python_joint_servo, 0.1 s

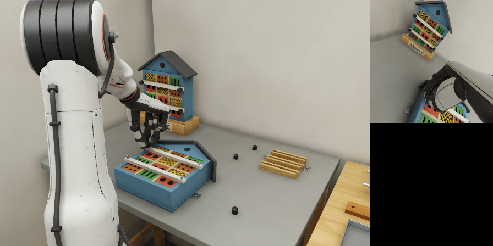R joints -52 7 109 -49 47 52, 476 420 922, 0 0 -100, 98 20 0, 6, tips 21 49 177, 35 75 178, 8 77 178, -14 61 79, -31 60 72. Torso joints 392. Base. Camera -73 -354 1384, 63 67 -39, 73 -69 -2
arm.servo_j([-0.907, 0.124, 1.902, -0.860, 0.812, 0.912])
arm.gripper.move(0.006)
arm.move_thumb(0.021, 0.049, 0.177)
arm.move_index(0.035, 0.075, 0.178)
arm.move_middle(0.008, 0.077, 0.178)
arm.move_ring(-0.014, 0.061, 0.079)
arm.move_little(-0.031, 0.060, 0.072)
torso.move(0.392)
base.move(0.000, 0.000, 0.000)

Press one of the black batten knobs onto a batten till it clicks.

arm.servo_j([-0.907, 0.119, 1.895, -0.853, 0.822, 0.898])
arm.gripper.move(0.007)
arm.move_thumb(0.021, 0.048, 0.177)
arm.move_index(0.034, 0.077, 0.178)
arm.move_middle(0.008, 0.079, 0.178)
arm.move_little(-0.030, 0.060, 0.071)
